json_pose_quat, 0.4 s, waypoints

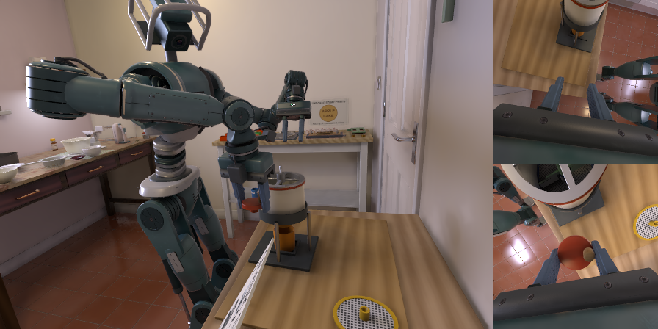R 340 -383 198, 6 16 -99, 93 -38 0, 52. L 422 -24 274, -7 -47 -88, -99 16 0, 40. Base. Camera 450 -964 454, -19 94 -27, 98 17 -9
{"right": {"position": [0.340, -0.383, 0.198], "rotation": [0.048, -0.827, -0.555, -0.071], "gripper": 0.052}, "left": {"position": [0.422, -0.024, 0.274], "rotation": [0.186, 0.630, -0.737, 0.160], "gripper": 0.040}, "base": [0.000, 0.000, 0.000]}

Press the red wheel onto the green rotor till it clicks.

{"right": {"position": [0.353, -0.350, 0.241], "rotation": [0.030, -0.930, -0.358, -0.080], "gripper": 0.042}}
